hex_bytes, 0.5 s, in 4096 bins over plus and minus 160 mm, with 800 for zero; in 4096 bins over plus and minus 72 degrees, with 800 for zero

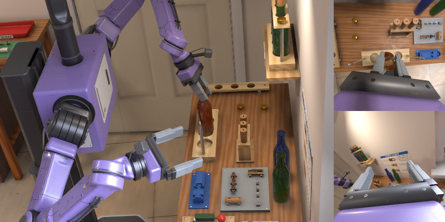R -66 883 1026, 90 8 43, 40 26 -88, 94. L -15 1092 1536, 39 91 -15, -35 0 -94, 28. Base. Camera 1288, -8 60 80, 99 13 0

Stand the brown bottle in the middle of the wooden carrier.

8008008008008008000007A67F581F800800800FD0800800800
